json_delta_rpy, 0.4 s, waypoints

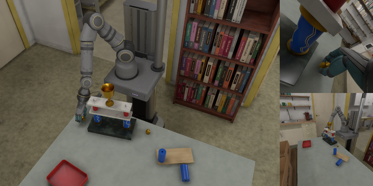R 439 -84 825, 0 0 -100, 100 -1 0, 17, tips 12 23 104, 18 53 105, 3 52 105. Base. Camera 1100 560 1954, -63 -28 -73, -41 91 0

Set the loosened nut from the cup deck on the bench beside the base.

{"arm": {"position": {"x": -0.3, "y": 0.8, "z": -11.0}, "rotation": {"roll": -0.1, "pitch": 0.0, "yaw": -0.1}, "grip": 0.04, "thumb": {"thumb_x": 2.3, "thumb_y": 13.7, "thumb_z": -3.7}, "index": {"index_x": -0.6, "index_y": -10.6, "index_z": -3.5}, "middle": {"middle_x": 0.3, "middle_y": -4.5, "middle_z": -1.7}}}
